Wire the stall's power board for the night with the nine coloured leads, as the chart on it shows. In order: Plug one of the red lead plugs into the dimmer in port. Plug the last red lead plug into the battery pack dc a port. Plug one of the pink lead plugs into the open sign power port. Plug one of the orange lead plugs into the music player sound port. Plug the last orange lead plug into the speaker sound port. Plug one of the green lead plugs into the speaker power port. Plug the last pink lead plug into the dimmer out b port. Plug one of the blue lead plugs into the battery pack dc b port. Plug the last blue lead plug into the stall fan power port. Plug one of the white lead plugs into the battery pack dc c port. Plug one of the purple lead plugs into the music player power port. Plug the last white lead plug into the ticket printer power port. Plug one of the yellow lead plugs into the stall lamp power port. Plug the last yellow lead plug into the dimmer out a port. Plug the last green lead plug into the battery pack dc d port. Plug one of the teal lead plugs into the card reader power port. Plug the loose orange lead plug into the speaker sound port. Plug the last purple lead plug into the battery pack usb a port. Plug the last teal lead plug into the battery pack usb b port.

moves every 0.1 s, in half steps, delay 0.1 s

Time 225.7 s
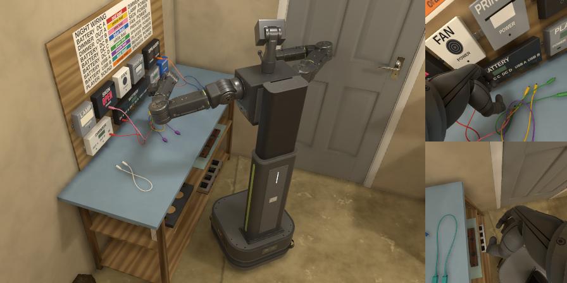C540 R578797757430571506563558551012t514522591i514557592m505536562r492534555l482533550e665738733 L433796702494597523596512476010t514477591i515445592m505464563r492466555l482467550e453758609

L504498499 B496502490
B492504479
B486508463
B481511449
B478514439
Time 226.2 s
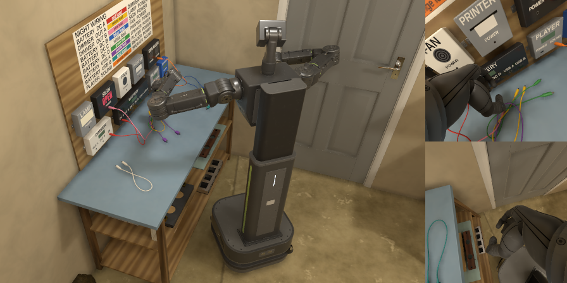C540 R588797751431571512568558545012t514522591i514557592m505536562r492534555l482533550e672738721 L439796710496597523594512467010t514477591i515445592m505464563r492466555l482467550e450757614

B476516433
B474516430
B475515431
B477515436
B480513444
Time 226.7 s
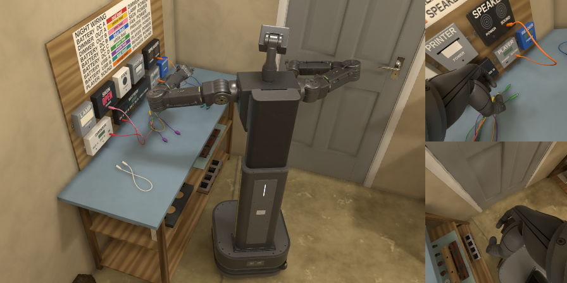C540 R615797730436571529577558526012t514522591i514557592m505536562r492534555l482533550e688738680 L460796727502597524582512445010t514477591i515445592m505464563r492466555l482467550e446757632

B484510456
B489506471
B494503486
hold
hold
